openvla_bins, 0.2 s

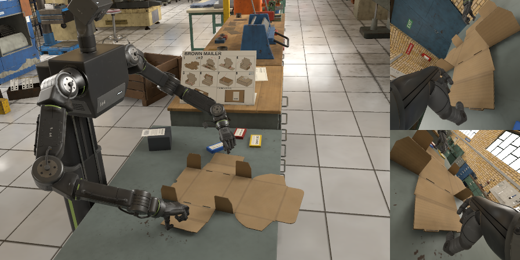R -54 326 1347, 30 84 45, 79 -48 37, 29, tips 13 11 90, 13 68 91, 5 37 63, -8 34 56, -18 33 50. L 148 105 1770, 20 95 22, -15 -20 97, 28, tips 13 -12 91, 13 -68 92, 5 -37 62, -8 -33 55, -18 -33 50. Base. Camera 900, -6 -90 -43

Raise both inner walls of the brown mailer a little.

132 135 132 149 132 119 91 128 128 128 128 128 128 128 128 128 128 128 128 128 128 128 135 139 132 105 125 138 89 128 128 128 128 128 128 128 128 128 128 128 128 128 128 128 128 128 128
